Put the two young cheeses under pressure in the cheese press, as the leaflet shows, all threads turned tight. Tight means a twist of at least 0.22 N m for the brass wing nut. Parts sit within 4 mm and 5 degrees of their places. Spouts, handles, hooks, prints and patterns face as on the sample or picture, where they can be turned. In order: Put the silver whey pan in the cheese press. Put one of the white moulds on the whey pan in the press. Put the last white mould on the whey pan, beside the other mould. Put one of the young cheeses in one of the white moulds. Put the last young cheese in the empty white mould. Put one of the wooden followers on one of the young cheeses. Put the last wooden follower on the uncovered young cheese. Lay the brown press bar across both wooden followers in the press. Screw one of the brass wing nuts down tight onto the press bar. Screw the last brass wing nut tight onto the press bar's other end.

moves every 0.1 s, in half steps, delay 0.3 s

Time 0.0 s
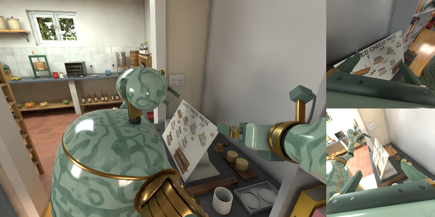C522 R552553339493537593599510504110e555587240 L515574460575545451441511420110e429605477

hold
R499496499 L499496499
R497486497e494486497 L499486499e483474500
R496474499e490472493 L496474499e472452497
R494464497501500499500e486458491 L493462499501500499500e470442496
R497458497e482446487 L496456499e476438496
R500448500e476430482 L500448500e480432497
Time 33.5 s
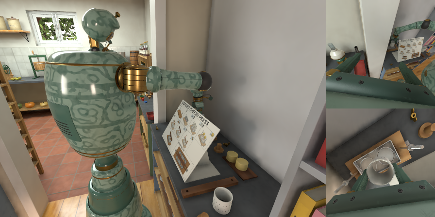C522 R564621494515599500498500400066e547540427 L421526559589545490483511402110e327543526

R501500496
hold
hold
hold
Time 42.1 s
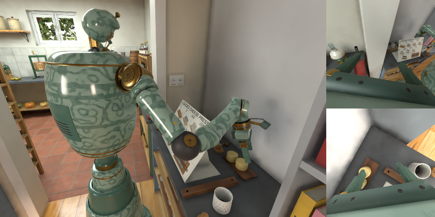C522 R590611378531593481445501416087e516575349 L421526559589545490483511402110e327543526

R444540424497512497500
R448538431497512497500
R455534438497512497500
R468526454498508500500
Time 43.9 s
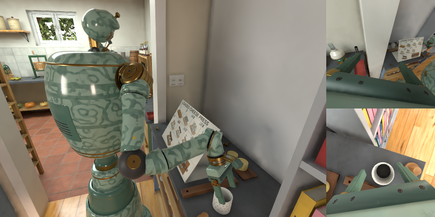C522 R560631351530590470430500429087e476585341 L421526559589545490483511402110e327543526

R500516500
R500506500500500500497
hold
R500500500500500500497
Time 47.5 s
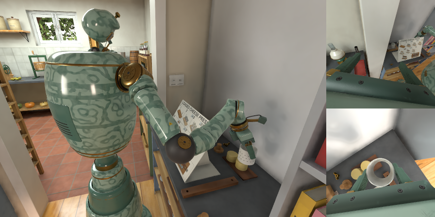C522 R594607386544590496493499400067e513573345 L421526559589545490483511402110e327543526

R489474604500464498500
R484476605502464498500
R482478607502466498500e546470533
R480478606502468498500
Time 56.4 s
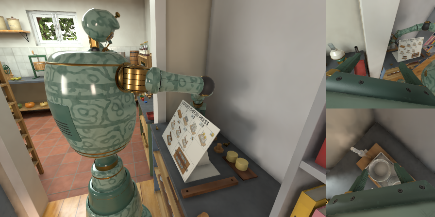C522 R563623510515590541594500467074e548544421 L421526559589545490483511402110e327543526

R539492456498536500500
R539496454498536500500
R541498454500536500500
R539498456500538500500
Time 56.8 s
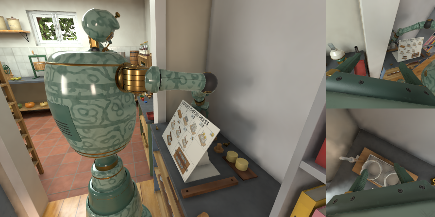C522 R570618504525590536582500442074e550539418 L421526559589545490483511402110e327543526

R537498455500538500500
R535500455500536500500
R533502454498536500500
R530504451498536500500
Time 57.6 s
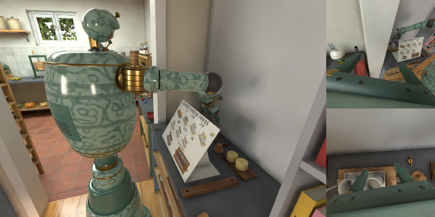C522 R586618484539591516538500407074e552538410 L421526559589545490483511402110e327543526

R509512445498536500500
R507512444498538502500
R505512444500538502500
R503514443500536500500
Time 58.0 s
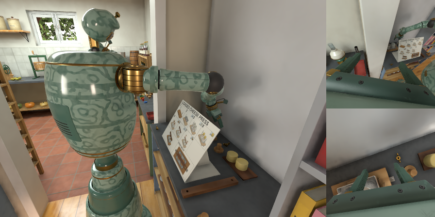C522 R590620472542591505510501401074e552537406 L421526559589545490483511402110e327543526

R501514443500536500500
R501512443500536500500
R502512445500536500500
R500514445500536500500
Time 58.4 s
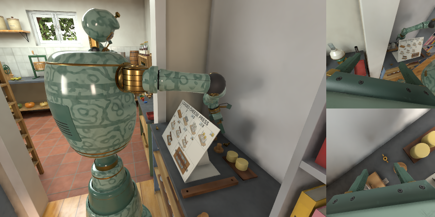C522 R592624460540591493481500402074e552538402 L421526559589545490483511402110e327543526

R501514443500536500500
R500514445500536502500
R500512445500536502500
R500512445500536500500e501498488
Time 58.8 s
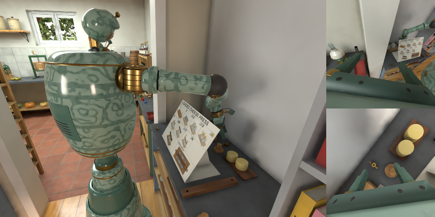C522 R592627447536591482455501411074e552539398 L421526559589545490483511402110e327543526

R501514443500536500500
R500512447500534500500
R499512451500532500500
R499510461500526500500
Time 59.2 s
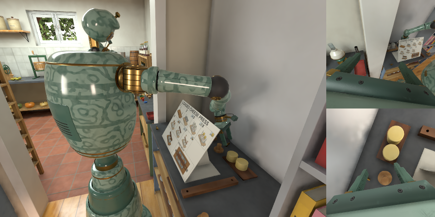C522 R593630435529592473432500427074e552539394 L421526559589545490483511402110e327543526

R500506473500518500500
R499502485500510500500
R499500494500504500500
hold
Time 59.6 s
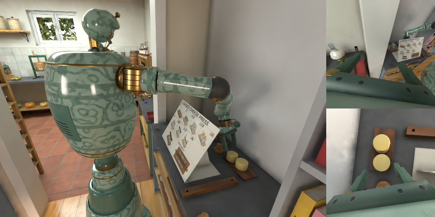C522 R593633424521592467416500446074e552540391 L421526559589545490483511402110e327543526

hold
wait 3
R506506493
R511512488
R509520490
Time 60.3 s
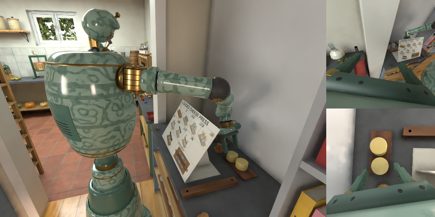C522 R593634422520592466414500450074e552540390 L421526559589545490483511402110e327543526

R505528495500500500497
R502524498
R500518500
R500510500500500500497
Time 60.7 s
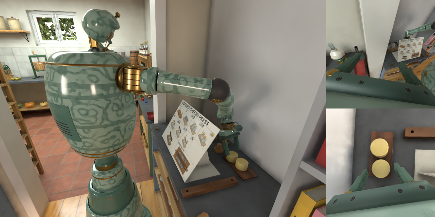C522 R594636421520592466414500450074e552541391 L421526559589545490483511402110e327543526

R498504498
R498500500500500498497
R500500500
R500500500500500500497
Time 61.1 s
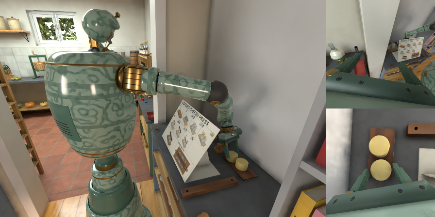C522 R595641421519592466414500450068e552544393 L421526559589545490483511402110e327543526

hold
R500498498500500500497
hold
R500498500500500500497
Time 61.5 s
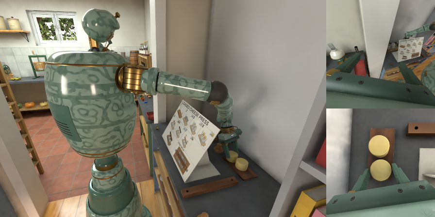C522 R595641421520592466413500450062e552544393 L421526559589545490483511402110e327543526

hold
R500500500500500500497
hold
R500492500
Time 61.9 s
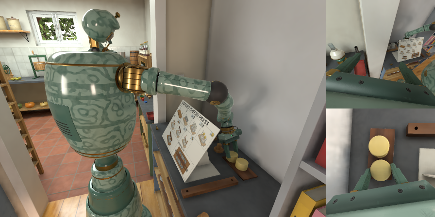C522 R595641420520592466413500450056e552544393 L421526559589545490483511402110e327543526

R498478500
R497468505502492500500
R495462511500482500500
R493456521500476500500
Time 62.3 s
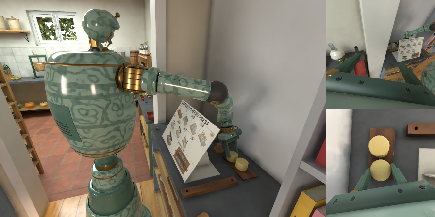C522 R595640421520592466413500450054e552544393 L421526559589545490483511402110e327543526

R491450531500468502500
R490446535500466502500
R488448536500464500500e498476481
R488452534500464500500e498478483
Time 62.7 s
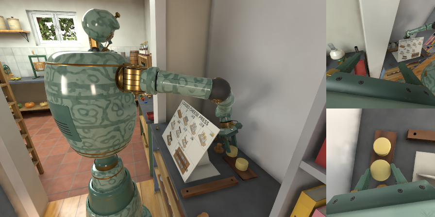C522 R594632423524592469420501440054e552539388 L421526559589545490483511402110e327543526

R490450533500464502500e498482483
R488450534500466502500
R488452534500466500500
R488452534500464500500
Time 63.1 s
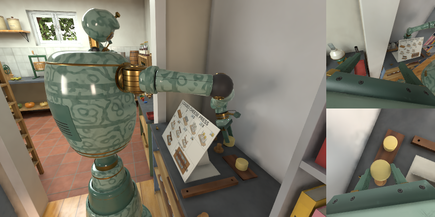C522 R591620431532592477440500420054e551535384 L421526559589545490483511402110e327543526

R488452534500464500500
R488452536500464500500
R487456538500464502500
R486464542500464502500
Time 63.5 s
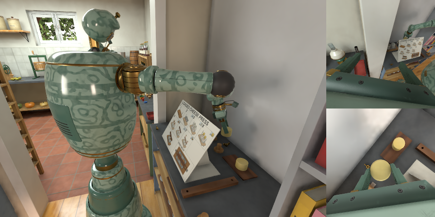C522 R589609439537592486464500407054e551532381 L421526559589545490483511402110e327543526

R483474545500466500500
R480484551502466500500
R479492555502464500500
R477496556500464500500
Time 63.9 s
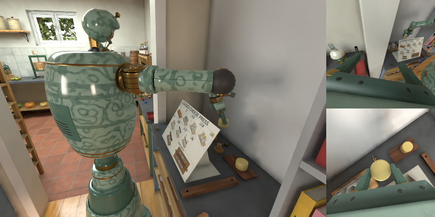C522 R586600447539592496491500400054e551530380 L421526559589545490483511402110e327543526

R477498556500464500500
R476500558500464502500e505494532
R476500558500466502500e504494536
R476498558502464500500e503498531
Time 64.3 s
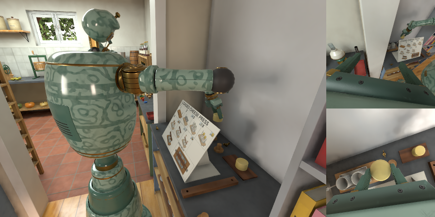C522 R581598459539592507519500402054e552530385 L421526559589545490483511402110e327543526

R475500556502464500500
R475506554500464500500
R478512552500464500500
R478518552502464500500
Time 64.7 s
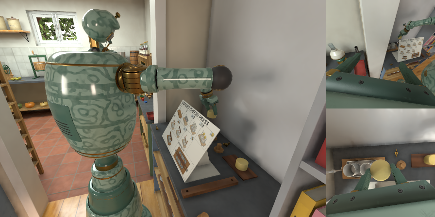C522 R576598473535592518545500411054e553529392 L421526559589545490483511402110e327543526

R479524548502464500500
R479528547500464500500
R477532546500464500500
R477532546502464500500
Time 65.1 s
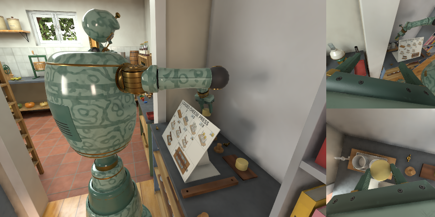C522 R571601485529592527568500427054e553531400 L421526559589545490483511402110e327543526

R479530547502466500500
R480528545500466500500
R479528540500468500500
R483522531502474500500
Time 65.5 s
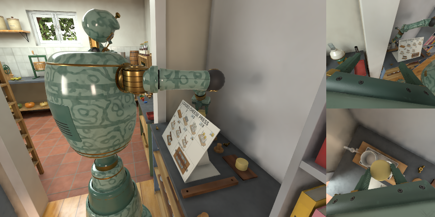C522 R566608495520592534586500449054e552535407 L421526559589545490483511402110e327543526

R489514522502482500500
R495506511500490500500
R497500503e498494508
hold
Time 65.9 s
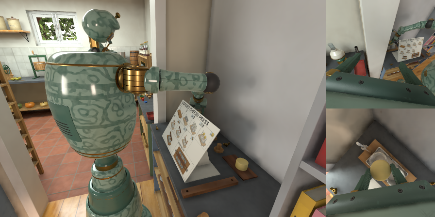C522 R561614504512592538595500470054e551539415 L421526559589545490483511402110e327543526

hold
hold
hold
R502500511502500500500
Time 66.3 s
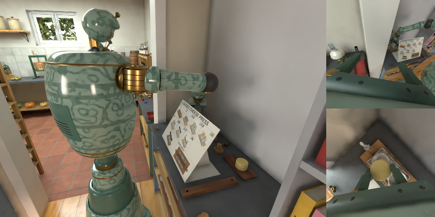C522 R561615506510592538597500475054e550539417 L421526559589545490483511402110e327543526

R506502520504500501500
R505504522
R504508517502500500500
R502514509
R500518502
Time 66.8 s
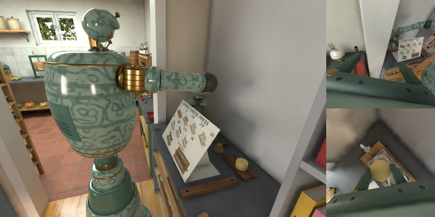C522 R561615508510591539597501474054e550540419 L421526559589545490483511402110e327543526

R500520498
R500524498
R500522500
R500518500
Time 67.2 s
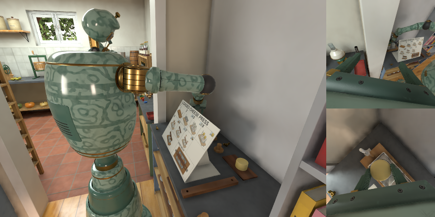C522 R562619511509591540597501475054e548543421 L421526559589545490483511402110e327543526

R498510498
R498502498
hold
R500498500
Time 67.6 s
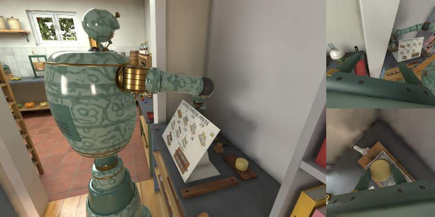C522 R562624511509591540597501474054e548545422 L421526559589545490483511402110e327543526

R500498500500500500512
hold
hold
hold
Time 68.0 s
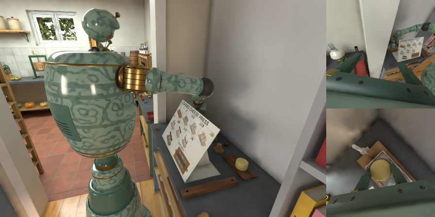C522 R562624511509591540597501474055e547546422 L421526559589545490483511402110e327543526

R500498500500500500508
R500490498500504500500
R503480497500510500500
R508478492500518500500
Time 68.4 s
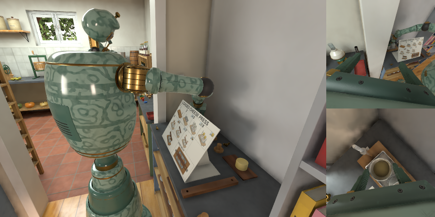C522 R562624511509591540597501474074e547546422 L421526559589545490483511402110e327543526

R514480485500528500500
R522482476500534498500
R528484467500536498500
R536486457500538500500e509480477
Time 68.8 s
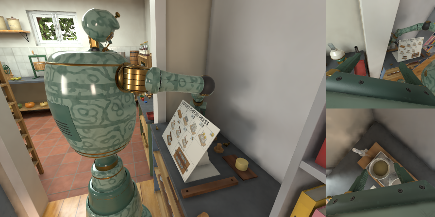C522 R563621510513591539593502464074e548544421 L421526559589545490483511402110e327543526

R545490447498538500500
R548494441498536500500
R551496440500538500500
R543498446500538500500
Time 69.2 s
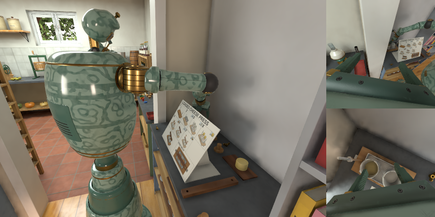C522 R570617502524591534580501440074e550540417 L421526559589545490483511402110e327543526

R533500452500536500500
R529502453498536500500
R527504453498538500500
R526504450500538498500
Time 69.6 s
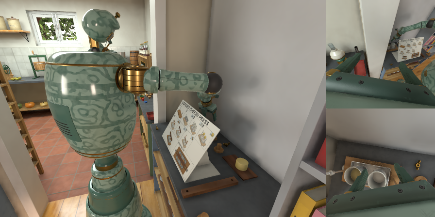C522 R581617489532591525559502419074e552538410 L421526559589545490483511402110e327543526

R525506446500538498500
R521508443498538500500
R519508443498536500500
R520508441500536500500
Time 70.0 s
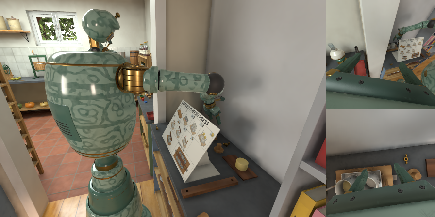C522 R587618478538591515533501406074e552538406 L421526559589545490483511402110e327543526

R517510436500536500500e502494482
R515512434498538500500
R515512434500538500500
R512516431500536500500
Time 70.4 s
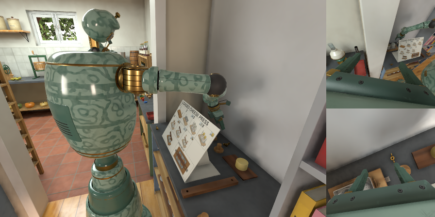C522 R592620466540592503505501400074e552538401 L421526559589545490483511402110e327543526

R510516428498536500500
R509516426500538500500
R507516426500538500500
R503516431500536500500
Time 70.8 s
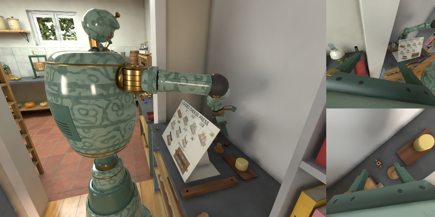C522 R595624451539592492477501403074e553538396 L421526559589545490483511402110e327543526

R504516435500536500500
R504514437498536500500
R504514437498536500500
R504514437500538500500
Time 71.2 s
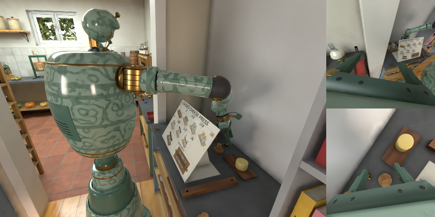C522 R596628435534592481450501414074e552538389 L421526559589545490483511402110e327543526

R502514437500538500500
R501514443500534500500
R503512449500530500500
R503508462500522500500
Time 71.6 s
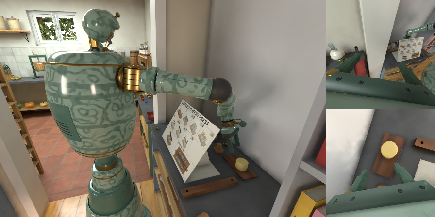C522 R598631421527592472427501432074e551539385 L421526559589545490483511402110e327543526

R501506476500514500500
R498502489500508500500
hold
hold
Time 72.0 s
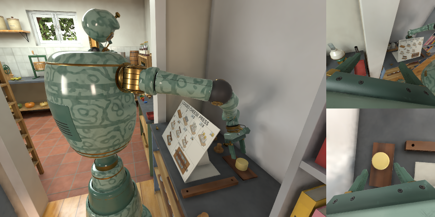C522 R598634411521592467415501448074e551540383 L421526559589545490483511402110e327543526

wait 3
R509502488
R516508477
R514518476
R510524484500498500497
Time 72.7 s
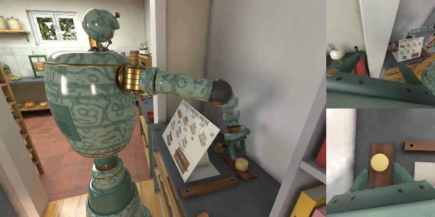C522 R598634410520592466413500450074e551540382 L421526559589545490483511402110e327543526

R504524493
R500520498500500500500
R500512498500500500497e503502513
R500506500
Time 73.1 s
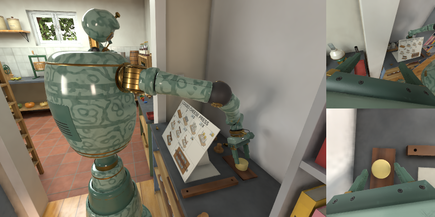C522 R601638406520592466414500450074e550542383 L421526559589545490483511402110e327543526

R500502500500500500497
hold
R498498500500500500497
hold
